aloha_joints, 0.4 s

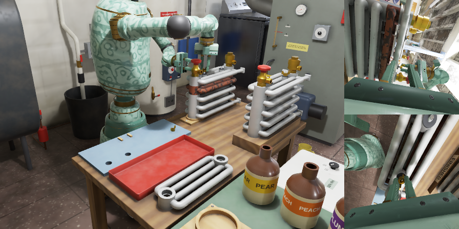R joints 107 38 -98 110 -117 103 -48, 456 -146 261, -1 0 -100, 100 -5 -1, 16. L joints 39 41 -83 132 -39 -53 10, 401 5 232, 76 -65 1, 0 2 100, 34. Torso joints 297. Base. Camera 422 -1513 631, -8 90 -42, 99 10 2
[0.674, 0.724, -1.444, 2.304, -0.678, -0.923, 0.183, 0.31, 1.867, 0.655, -1.702, 1.915, -2.038, 1.805, -0.839, 0.14, 0.297, 0.000, 0.000, 0.000]

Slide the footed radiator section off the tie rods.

[0.691, 0.684, -1.432, 2.233, -0.683, -0.890, 0.196, 0.31, 1.905, 0.655, -1.690, 1.913, -2.013, 1.838, -0.859, 0.00, 0.297, 0.000, 0.000, 0.000]
